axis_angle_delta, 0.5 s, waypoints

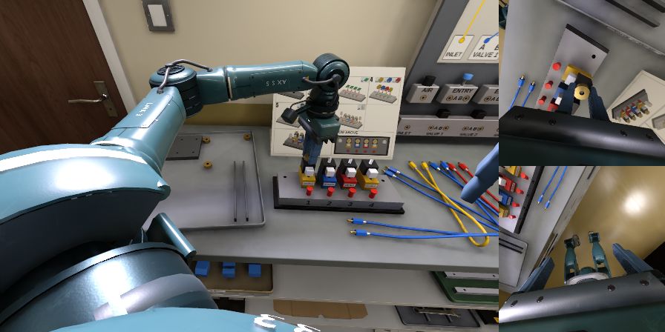R 348 -51 1206, 0 0 -100, 0 -100 0, 110. L 511 267 1021, 0 0 -100, 53 85 0, 25. Base. Head 46 40. Camera 88 61 1356, 54 55 -64, 72 -70 0

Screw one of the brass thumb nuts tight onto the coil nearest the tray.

right position: 0.0 0.0 0.0
left position: 0.0 -0.1 0.0; rotation: 0.00 0.00 -1.00 64.7; gripper: 1.5
base: 0.0 0.0 0.0
head: -0.1 0.0
